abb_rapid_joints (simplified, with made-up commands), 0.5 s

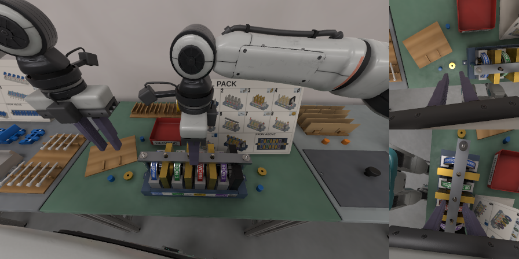R joints 103 5 -87 97 103 -93 -6, 359 51 161, 0 0 -100, 99 15 0, 46. L joints 126 70 -104 128 111 -98 70, 326 283 189, 0 0 -100, 21 -98 0, 30. Torso joints 357. Base. Head 10 46. Camera 149 14 477, 69 12 -72, 17 -99 0
T_ROB_R: MoveAbsJ [102.5,5.3,-86.6,97.1,103.0,-92.7,-6.0], v10, fine, tool0;
T_ROB_R: g_MoveTo 45.8;
T_ROB_L: MoveAbsJ [125.6,69.9,-104.4,128.0,111.5,-97.6,70.4], v10, fine, tool0;
T_ROB_L: g_MoveTo 29.9;
Set_torso [356.9];
Set_base [0.0,0.0,0.0];
Set_head [9.7,45.9];

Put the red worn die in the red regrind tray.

T_ROB_R: MoveAbsJ [100.8,5.5,-88.1,98.2,101.0,-91.2,-4.9], v40, fine, tool0;
T_ROB_R: g_MoveTo 5.8;
